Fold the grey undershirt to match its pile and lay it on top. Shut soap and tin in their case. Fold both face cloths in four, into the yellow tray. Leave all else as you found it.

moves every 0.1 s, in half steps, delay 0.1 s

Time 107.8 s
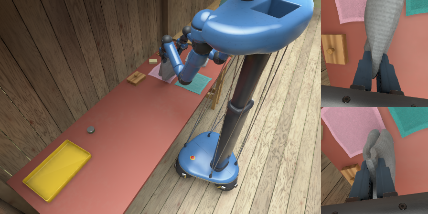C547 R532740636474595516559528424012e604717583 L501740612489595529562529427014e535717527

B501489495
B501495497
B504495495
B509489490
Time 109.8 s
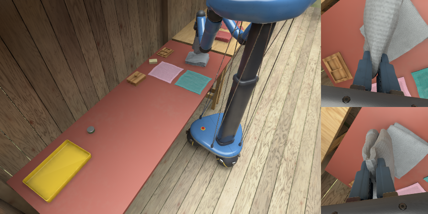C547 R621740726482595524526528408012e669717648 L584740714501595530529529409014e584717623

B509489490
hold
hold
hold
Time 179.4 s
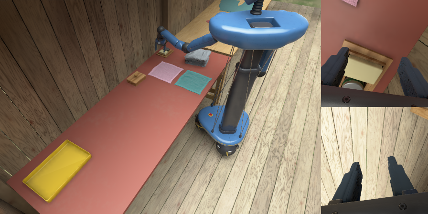C547 R749830709506599515406501533044e716788627 L490789731493600506405491532083e554754680

L459490429509466506500
L455494427509466506496
L454496425509466504500
L453496423511464503496
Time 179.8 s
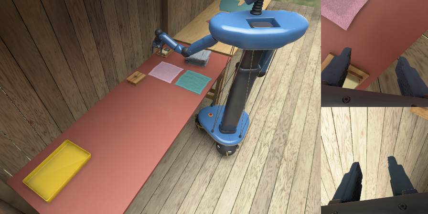C547 R749830709506599515406501533044e716788627 L481787715486599510401485505075e553759671

L452498421512464504500
L454496420512464504496
L453496419511464503500
L450498418511466503496
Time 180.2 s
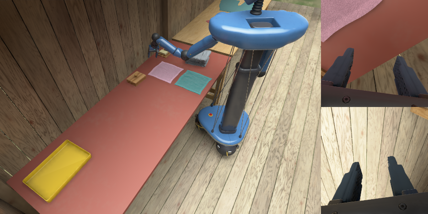C547 R749830709506599515406501533044e716788627 L470786697480597514404484476067e550761661

L452498417513468502500
L452498417513468502496
L450500418513468502500
L450500418511470503495
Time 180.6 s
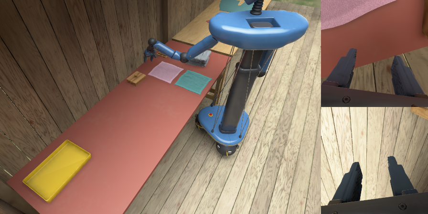C547 R749830709506599515406501533044e716788627 L459786679475595517414486451059e546760652

L451500420511474503500
L451502420513476502500
L451506420513478502500
L454510420513478502497
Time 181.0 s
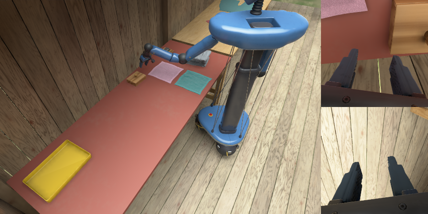C547 R749830709506599515406501533044e716788627 L448786661470593521426491433054e542757643

L455512427512480500500
L459512433512484500500
L467508445509488499500
L476506461506490499500
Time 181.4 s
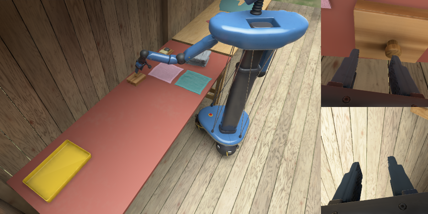C547 R749830709506599515406501533044e716788627 L438789645467591525437498423051e536750634

L488502479
hold
hold
L501500502
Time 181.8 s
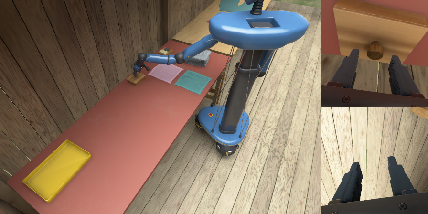C547 R749830709506599515406501533044e716788627 L435790639466591526440501420051e534746630

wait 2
L500500500
hold
L501500502
hold
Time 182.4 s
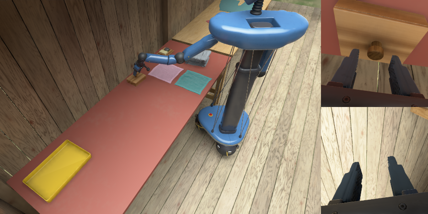C547 R749830709506599515406501533044e716788627 L435790639466591526440500420051e534747631

hold
hold
L497504499
L496508500501500502497
L495512503
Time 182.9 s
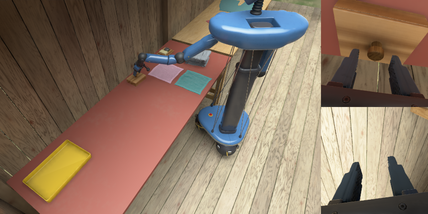C547 R749830709506599515406501533044e716788627 L435791640466590526440500420051e534747631

L495516503
L493518504
L493520504498502501497
L493518504
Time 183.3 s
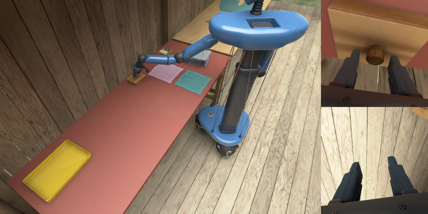C547 R749830709506599515406501533044e716788627 L433795640466590526440500420045e533746631

L494516501
L494512501
L496510500
hold
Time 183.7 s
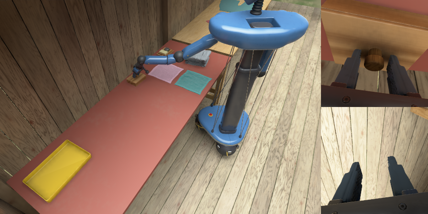C547 R749830709506599515406501533044e716788627 L432798641466590526439500420045e532744631

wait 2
L500500500500500500460
L500500500500500500460
L500500500500500500460
hold
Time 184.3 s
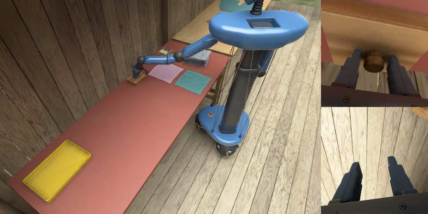C547 R749830709506599515406501533044e716788627 L432799641465590526439500420045e532743631

L500498500500500500460
L500498500
hold
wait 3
L503482501
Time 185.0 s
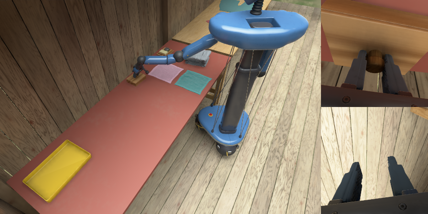C547 R749830709506599515406501533044e716788627 L432799641466590526439500420029e532743631

L504464502
L508456509
L515456517
L524462532
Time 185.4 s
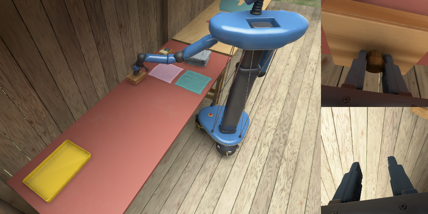C547 R749830709506599515406501533044e716788627 L433791642465590526440499420029e533745632

L533472550501500497500
L541478564
L546482572
L549490573500500500500
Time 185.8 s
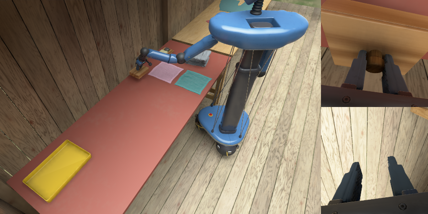C547 R749830709506599515406501533044e716788627 L441785654466591526440500420029e537752637

L548494571
L543496567
L542498566
L541500564
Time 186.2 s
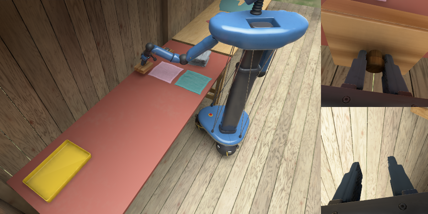C547 R749830709506599515406501533044e716788627 L451784670466591525440500420029e544759644

L541500564
L541500564
L541498564
L541498564
